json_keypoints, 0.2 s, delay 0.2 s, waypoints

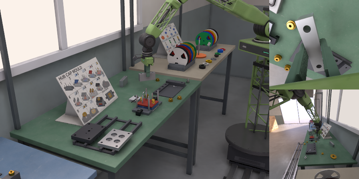R 994 -106 119, 0 0 -100, -14 -99 0, 26. Base. Camera 1905 1583 788, -40 -84 -37, -90 44 -2
{"arm": {"points": [993.4, -105.9, 239.0, 996.7, -83.5, 118.9, 990.3, -128.7, 119.0]}, "base": [0.0, 0.0, 0.000]}

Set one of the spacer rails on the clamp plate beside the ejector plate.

{"arm": {"points": [1043.2, 37.0, 263.4, 1054.5, 48.1, 143.3, 1031.1, 25.1, 143.5]}, "base": [0.4, 0.4, 0.001]}
